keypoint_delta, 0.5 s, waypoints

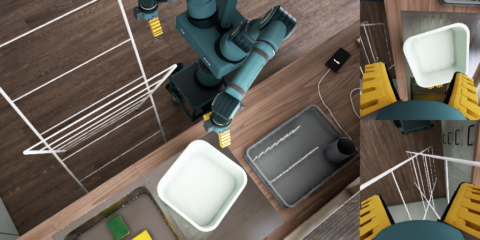R -70 1060 820, 0 100 0, 53 0 -85, 87. L 181 1113 403, -1 100 -6, 46 -5 -89, 81. Camera 2365, 4 93 37, 100 -5 0

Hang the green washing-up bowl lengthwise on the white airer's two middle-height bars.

R497500619513499506489499494 L534554519454481460520510466
